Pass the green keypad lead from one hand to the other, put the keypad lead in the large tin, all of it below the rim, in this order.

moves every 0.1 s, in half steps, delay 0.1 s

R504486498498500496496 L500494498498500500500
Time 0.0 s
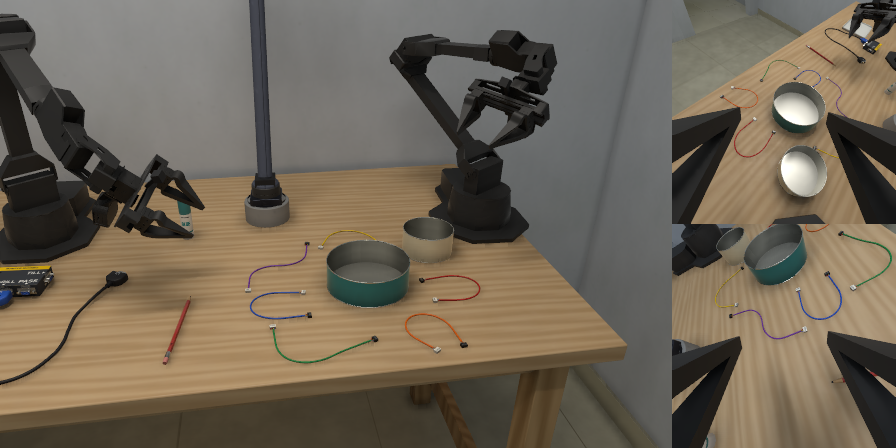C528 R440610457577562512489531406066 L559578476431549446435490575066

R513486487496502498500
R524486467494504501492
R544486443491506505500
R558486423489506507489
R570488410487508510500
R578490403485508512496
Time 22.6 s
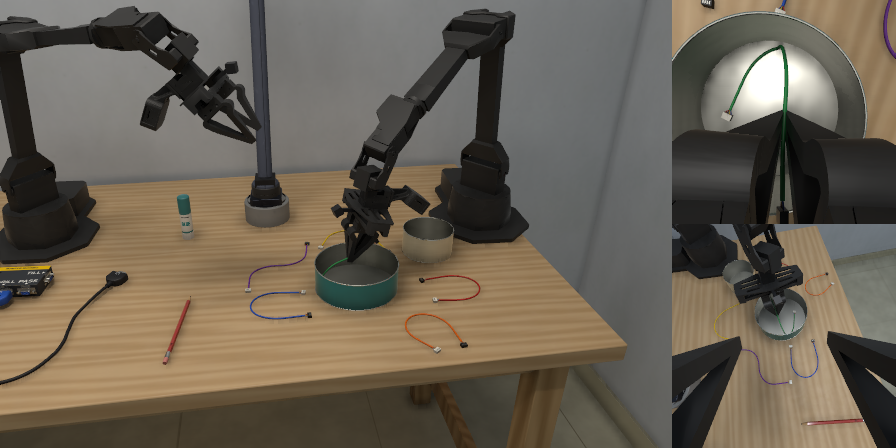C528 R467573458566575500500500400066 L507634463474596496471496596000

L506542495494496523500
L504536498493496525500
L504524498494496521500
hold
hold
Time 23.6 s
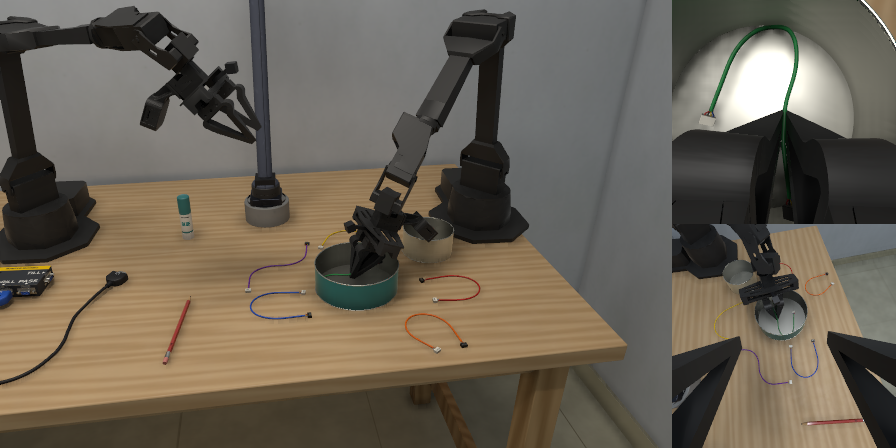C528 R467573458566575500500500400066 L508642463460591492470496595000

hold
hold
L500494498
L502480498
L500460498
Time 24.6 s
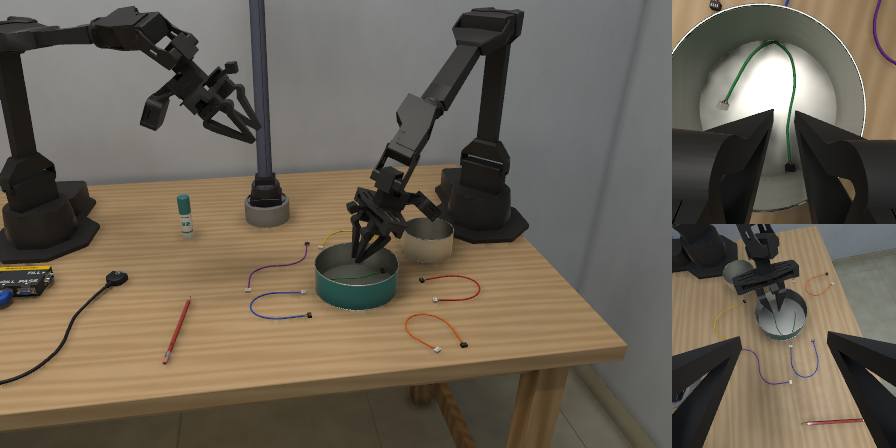C528 R467573458566575500500500400066 L509630463461592492469495595016

L511362491489498507540
L517372494487498508540
L518386498
L518404498489498507500
L516422498
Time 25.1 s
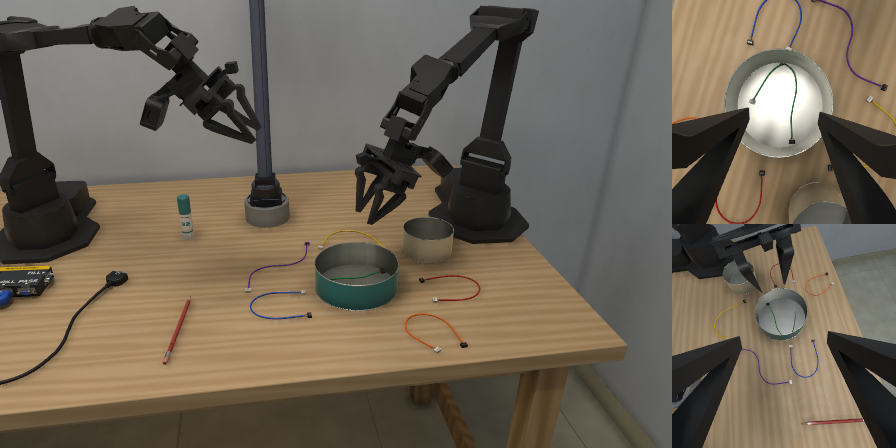C528 R467573458566575500500500400066 L512609464459590488468498595057

hold
L503460494
L499470494
hold
hold
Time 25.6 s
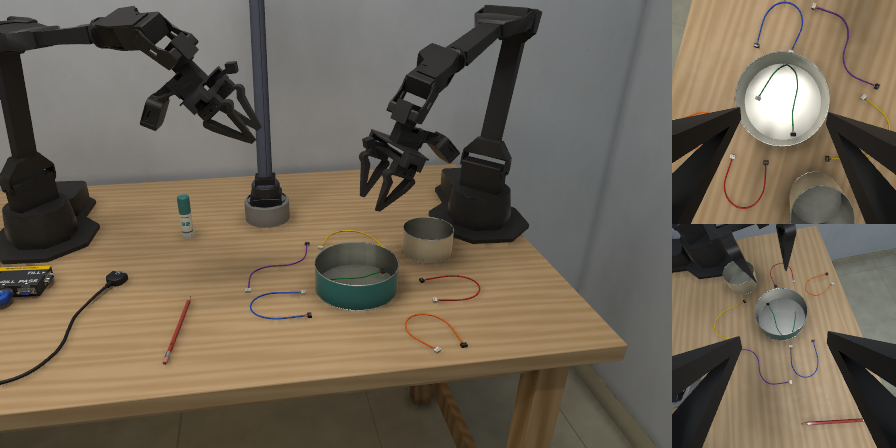C528 R467573458566575500500500400066 L514604464459590487468499595066

hold
hold
hold
hold
hold
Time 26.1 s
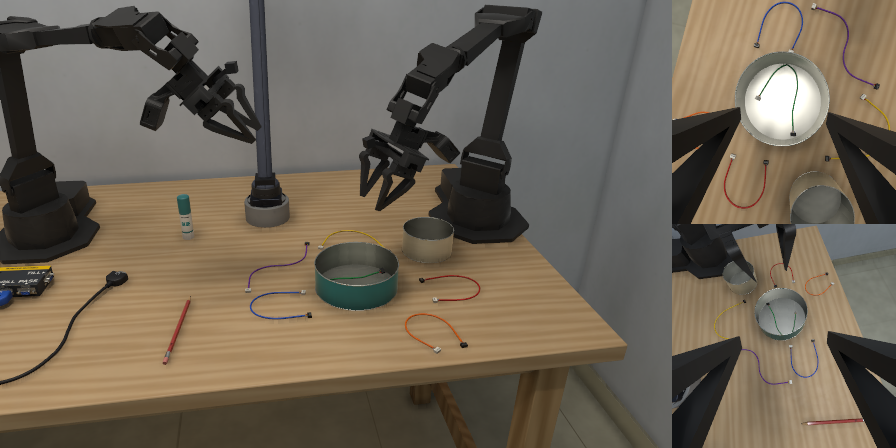C528 R467573458566575500500500400066 L514604464459590487468499595066

hold
hold
hold
hold
hold
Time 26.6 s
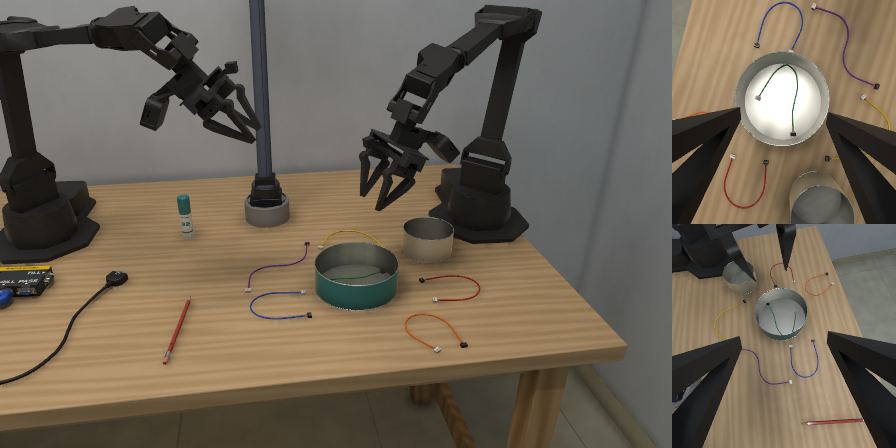C528 R467573458566575500500500400066 L514604464459590487468499595066

done
